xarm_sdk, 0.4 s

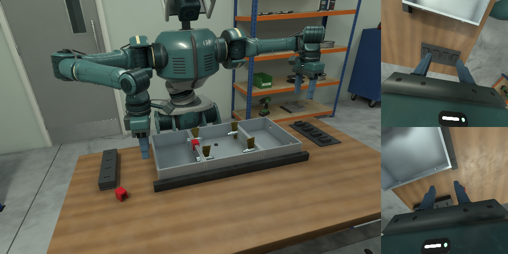R 482 -255 126, 0 0 -100, 99 -12 0, 45. L 371 366 188, 1 -1 -100, -100 0 -1, 60. Base. Camera 1100 -258 489, -87 20 -44, 25 97 -5
right.set_servo_cartesian([482.3, -255.4, 126.1, -179.8, 0.2, 82.9])
right.set_gripper_position(345)
left.set_servo_cartesian([371.5, 365.6, 187.5, -179.5, -0.5, -90.0])
left.set_gripper_position(463)
base.move(0.0, 0.0, 0.0)

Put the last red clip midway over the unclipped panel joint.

right.set_servo_cartesian([516.3, -322.1, 117.9, -180.0, 0.6, 46.1])
base.move(-0.1, 0.2, 0.0)
